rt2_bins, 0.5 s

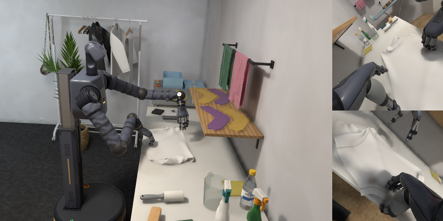R 407 0 122, -3 0 -100, 99 10 -3, 45, tips 15 17 124, 21 76 125, 4 77 125, -13 77 122, -27 80 109. L 645 117 228, 1 0 -100, -17 99 0, 96, tips 15 10 124, 21 -100 126, 4 -105 125, -13 -105 122, -28 -103 103. Base. Camera 495 -1775 1042, 2 94 -35, 100 0 6

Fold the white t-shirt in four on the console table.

0 109 126 127 128 128 128 135 128 128 128 128 128 128 128 128 128 128 128 128 128 128 128 128 128 128 128 128 128 0 128 128 128 128 128 128 128 128 128 128 128 128 128 128 128 128 128 128
